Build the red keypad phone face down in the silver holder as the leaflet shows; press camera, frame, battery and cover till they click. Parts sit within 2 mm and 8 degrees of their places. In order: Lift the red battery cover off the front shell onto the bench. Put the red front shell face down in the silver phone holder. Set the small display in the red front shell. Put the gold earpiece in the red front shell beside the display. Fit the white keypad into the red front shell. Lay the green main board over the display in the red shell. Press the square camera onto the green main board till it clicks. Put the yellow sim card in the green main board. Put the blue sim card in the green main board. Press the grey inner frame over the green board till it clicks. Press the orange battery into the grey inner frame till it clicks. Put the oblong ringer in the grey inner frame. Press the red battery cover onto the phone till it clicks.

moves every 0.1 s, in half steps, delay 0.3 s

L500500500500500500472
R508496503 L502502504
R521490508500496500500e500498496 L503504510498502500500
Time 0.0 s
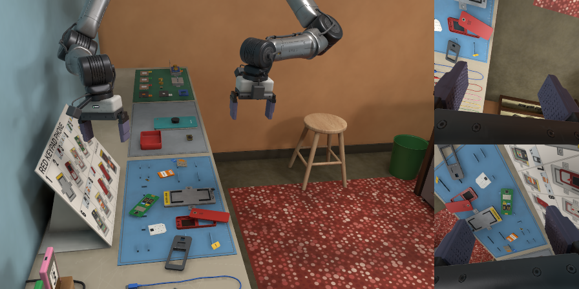C528 R424619481508599488402510519094e385581560 L521613507495600493598506518094e580567569

R543480515500492498500e495490490 L503504516498504500500
R565468521498488498500e503492486 L503504518498506500500
R582460527498482498500e508490481 L504506522496508500500
R596456532498478496500e514490475 L509510533492512497500
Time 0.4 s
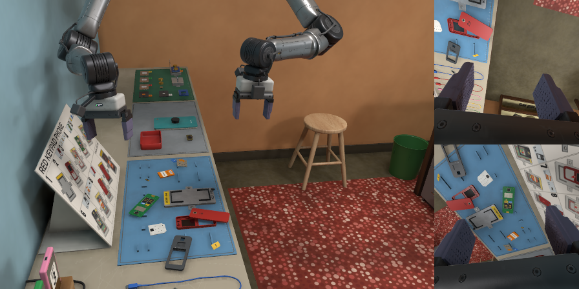C528 R427617482508599488402510517094e386581560 L521613508495600492598506517075e580568569

R600454534498474494500 L509512541490516497500
R602452534496472494500e527490468 L509514543490518497500
R600452534496470494500e527484464 L511514543490520497500
R598452534496468496500 L508514547488522495500
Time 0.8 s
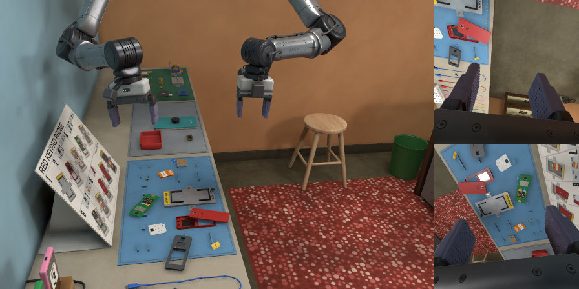C528 R445608488512598487401513503094e387579556 L522615514496599488599505509066e584568573

R602452534494468494500 L510516551486524495500
R600452534494468494500e541478459 L512516553486526495500
R600452534494468494500e544474455 L510514549489524493500
R598452532494470494500e557482464 L509514543489518493500
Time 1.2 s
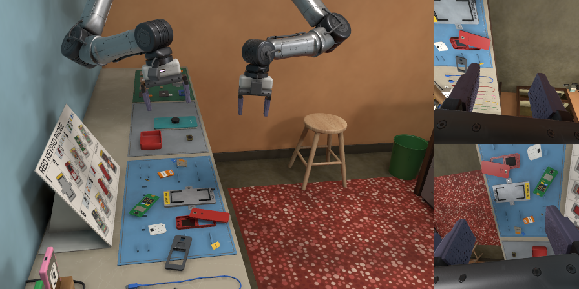C528 R467598495519597488403516480094e394576549 L524618524496598481600502493066e590568581

R600452534494472494500e570488474 L511514541490516495500
R600452534492474495500e572480474 L511514543490516495500
R596454532492478495500e563464463 L507510535492514495500
R586458529494482496500e559464467 L504506524496508498500
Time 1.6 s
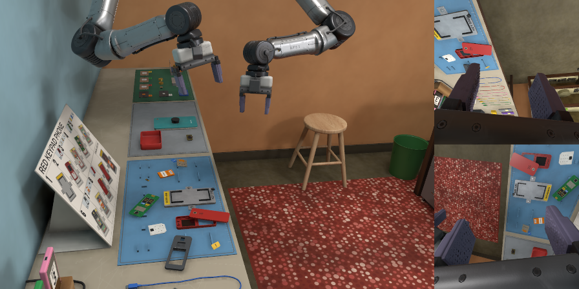C528 R488588503526596489411519458094e405573541 L526621534497596472597496477066e596568589

R567466521496488498500 L505506516498504498500
R549476516498492498500 L505506516498504498500
R525488510 L501504512
R508496503
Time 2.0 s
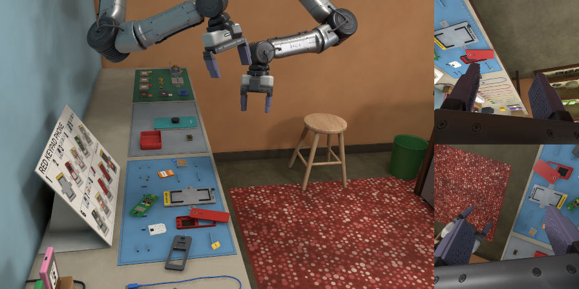C528 R508578509530595488420519444094e419566534 L528623541497595468595493469066e600567594

hold
L500500500
R500500500
R508496497500498502500
R521488490498498506500
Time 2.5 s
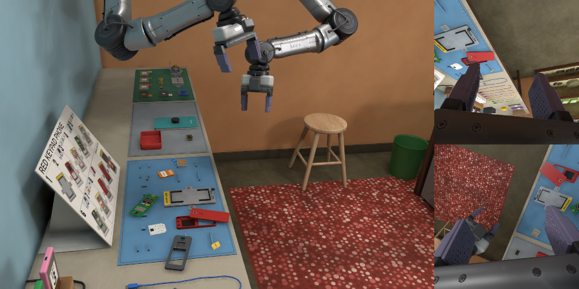C528 R513576511531594489421519442094e425565533 L528624543497594467594492468066e601566596

R542476479495496516500e549448468
R561466469492494527500e578408452
R573458462489494533500e596382454
R577456462489494535500e607370468
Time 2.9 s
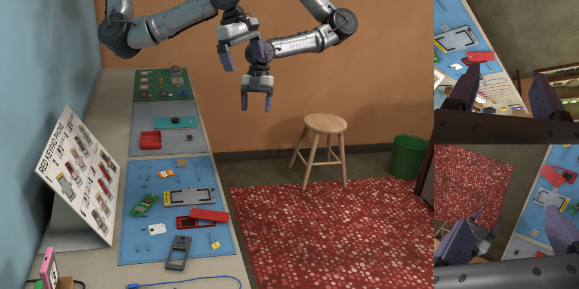C528 R516575510528595488421516441094e428563532 L528624543497594467594492468066e601566596

R563462469492494529500e593394487
R544472477495496518500
R523486488497498508500
hold
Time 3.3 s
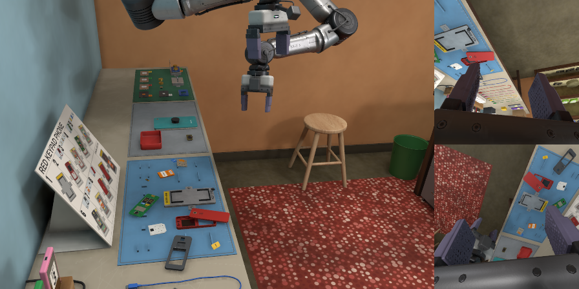C528 R531566502505598482423492437094e447540523 L528624543497594467594492468066e601567596

hold
hold
hold
B500500499
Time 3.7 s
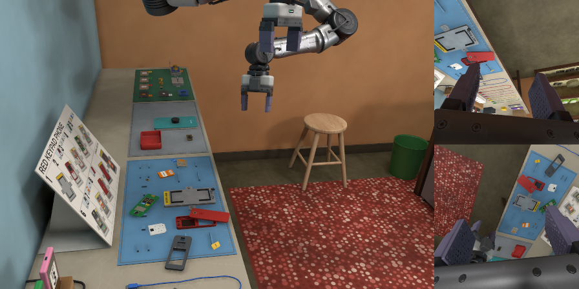C528 R536563499499598480425487436094e457531524 L528624543497594467594492468066e601567596

B503500493
B508500483
B514500472
B520500461
B525501450
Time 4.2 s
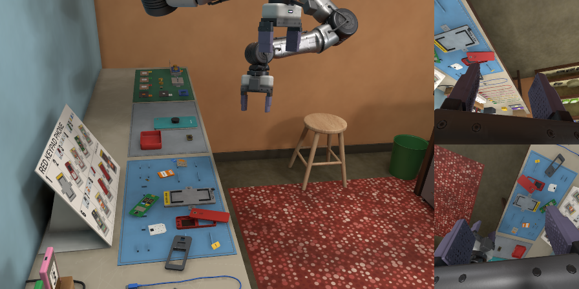C528 R535563499500598480424487436094e456531524 L528624543497595468594492467066e601567595

B529503441
B533504435
B536506429
B538509424
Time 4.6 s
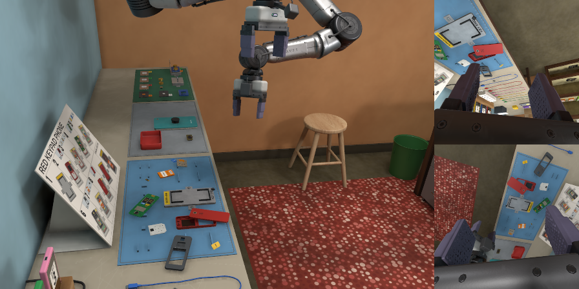C528 R521563485497598480417487445094e446531518 L519624529493594468590492457066e598567573

R502500500 B539511421
B539513421
B538515422
B535517424
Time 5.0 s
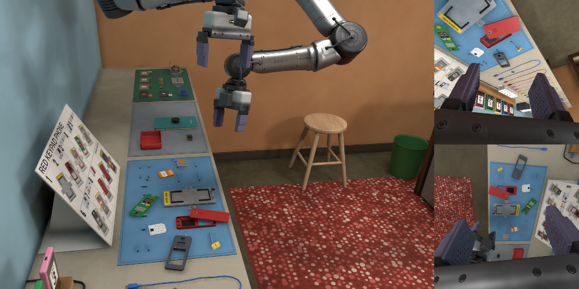C528 R495563463493598481408487464094e428531512 L503624506487594470579492439066e588567533

B531518429
B528518435
B524517442
B519515450
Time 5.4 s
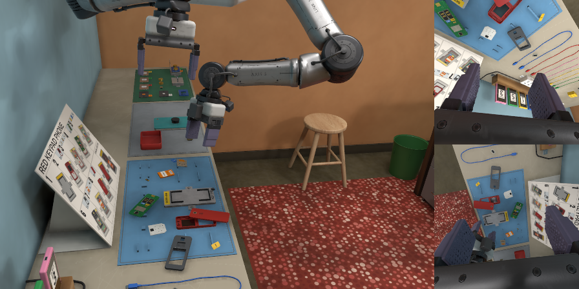C528 R465563445489598483402487486094e411531509 L482624486480594474563492422066e572567492

B515512460
B510509471
B506506483
hold
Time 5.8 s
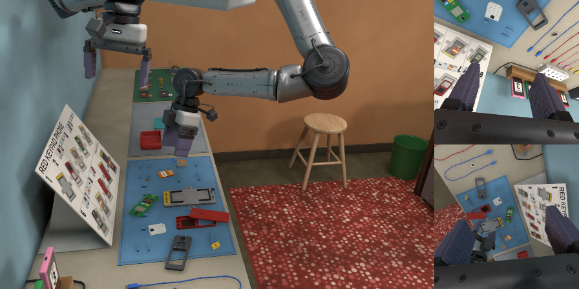C528 R443563438487598486401487504094e401531509 L467624474476594478548492413066e556567464

hold
hold
hold
hold
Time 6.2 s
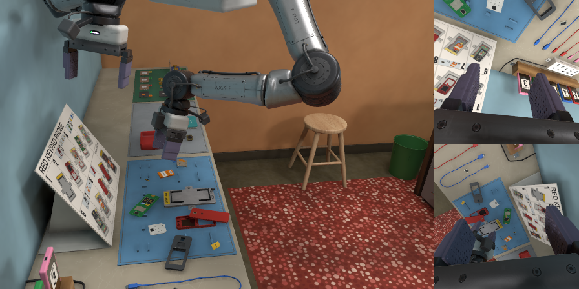C528 R435563436486598486401487510094e398531510 L462624471475594479542492410066e550567456

L508498505500496500500
L517502511502490502500
L529524518506472506500
L534548523509452511500
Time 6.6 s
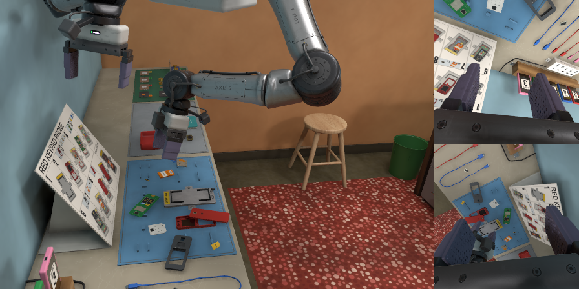C528 R436563436486598486401487510094e398531510 L462624472475594479543492410066e550567456

L536558525513438515500
L534556523515430519500
L531554519516428523500
L529552518518428524500
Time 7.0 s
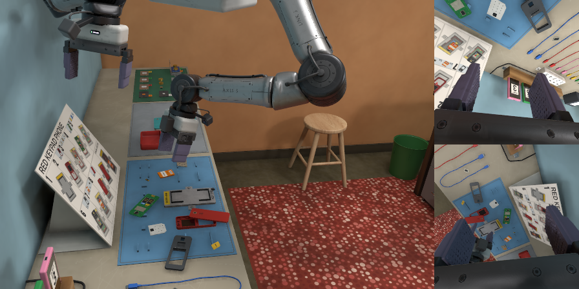C528 R436563436486598486401487510094e398531510 L467629475475594478561497420066e555569461

L527548516518428522500
L525546516520430520500
L525546518520430520500
L525546516521428518500
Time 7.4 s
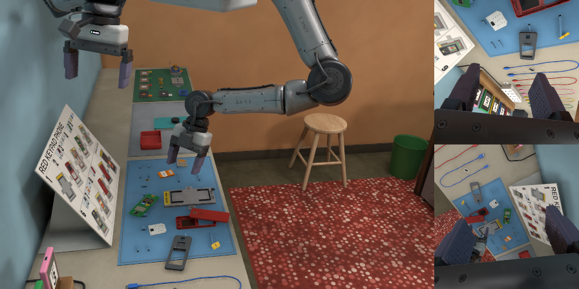C528 R436563436486598486401487510094e398531510 L474641480473593476591517463066e564575474

L525546516521428516500e516524574
L523546514519428516500
L525548516517428509500
L525550516516428503500
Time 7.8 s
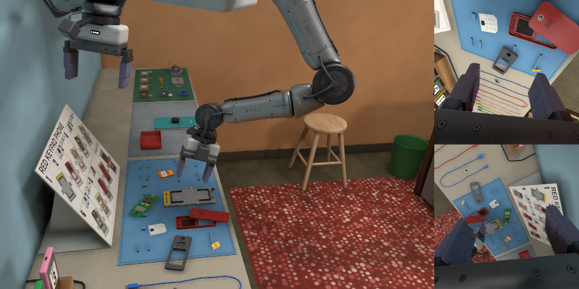C528 R436563436486598486401487510094e398531510 L479651483472593475593532517066e569580487

L525550516514428497500
L527552518511430489500
L525554518505434486500
L523554518499442486500
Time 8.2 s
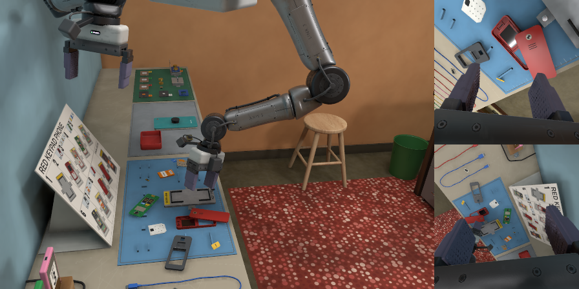C528 R436563436486598486401487510094e398531510 L485661486479594474567533567066e569586503

L521546514499456490500
L513532507498472494500
L508516503498486498500
hold
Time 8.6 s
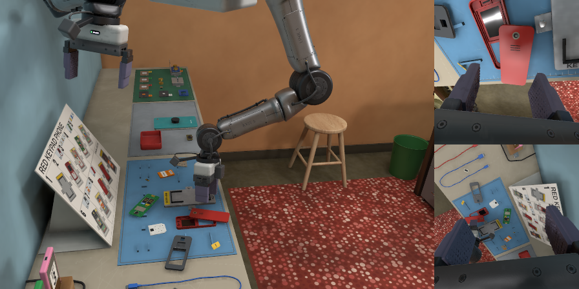C528 R436563436486598487401487510094e398531510 L490673490500597474529525592066e562592518

L500500500
hold
hold
hold
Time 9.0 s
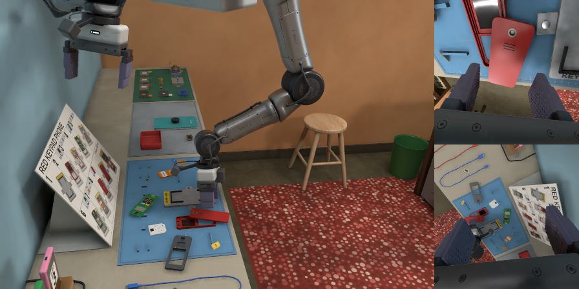C528 R436563436486598486401487510094e398531510 L492677491506596474517525595066e558593522

L500512496508500505493
L499526490515502509500
L499538486521502514500
L499540488521502514500
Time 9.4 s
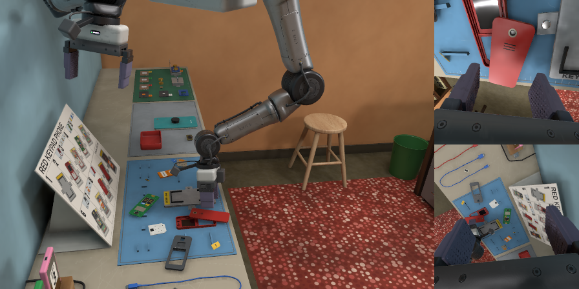C528 R436563436486598486401487510094e398531510 L492678491506596474517525595066e558593522

L499532492513500509500
L498520496
L498510500502500500500
L500504500
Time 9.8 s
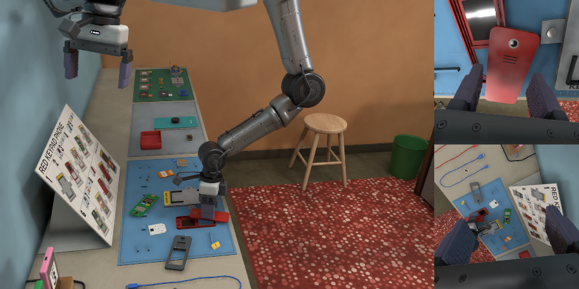C528 R436563436486598486401487510094e398531510 L492686489497599488517513598059e557593517

hold
hold
L500500500500500500490
hold
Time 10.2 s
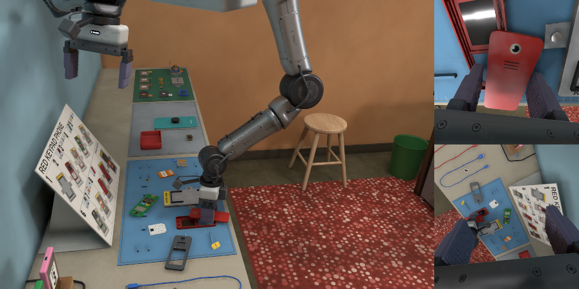C528 R436563436486598486401487510094e398531510 L492688488496599489517511598059e556594515

hold
hold
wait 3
L500500500500500500497
hold
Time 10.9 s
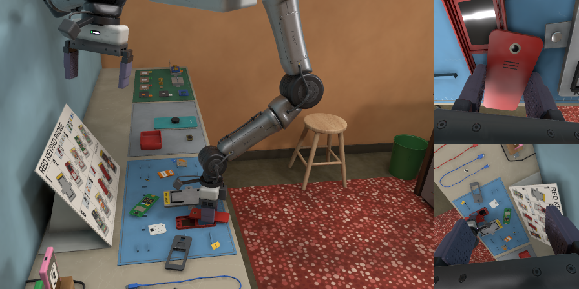C528 R436563436486598486401487510094e398531510 L492688488496599489517511598052e556594515

hold
L500488506
L497478518500500502500
L493474542497500510500
L487476567497498518500
L481482589500498526500
L476488596506500531500
